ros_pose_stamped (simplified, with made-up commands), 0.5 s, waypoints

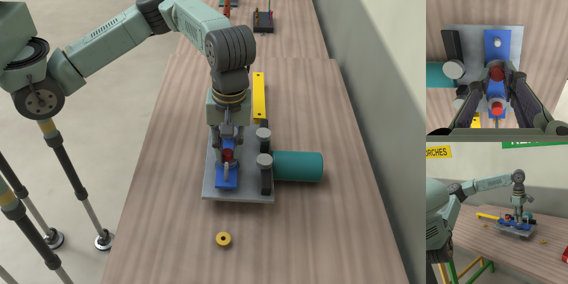R 696 -128 126, 0 0 -100, -100 0 0, 23. Base. Camera 708 -646 670, -6 70 -71, 100 7 -1
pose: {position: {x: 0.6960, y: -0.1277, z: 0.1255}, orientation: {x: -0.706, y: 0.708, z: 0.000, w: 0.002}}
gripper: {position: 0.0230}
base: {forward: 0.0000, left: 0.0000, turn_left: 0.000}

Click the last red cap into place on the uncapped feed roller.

pose: {position: {x: 0.6958, y: -0.1279, z: 0.1104}, orientation: {x: -0.706, y: 0.708, z: 0.001, w: 0.001}}
gripper: {position: 0.0136}
base: {forward: 0.0000, left: 0.0002, turn_left: 0.000}
